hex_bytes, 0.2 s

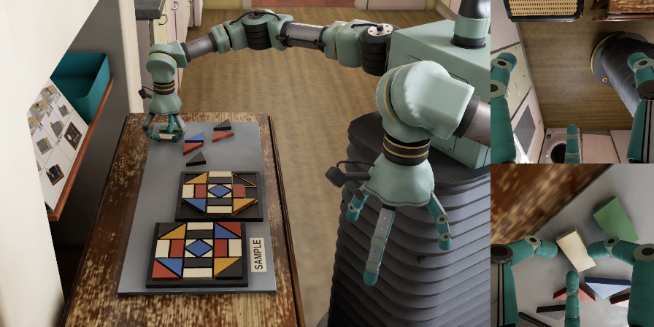R -217 829 1500, 0 100 0, 92 0 38, 41, tips 0 -29 133, 25 14 133, -25 15 133. L 218 547 679, 0 100 0, -51 0 86, 142, tips 0 82 147, 71 -41 147, -71 -41 147. Base. Camera 1600, 1 52 85, 100 -1 0

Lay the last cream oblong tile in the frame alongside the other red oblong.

7FC7F6814800800800B53800800800800800800800800800800800800800800800000800800800800800800800800800800800800
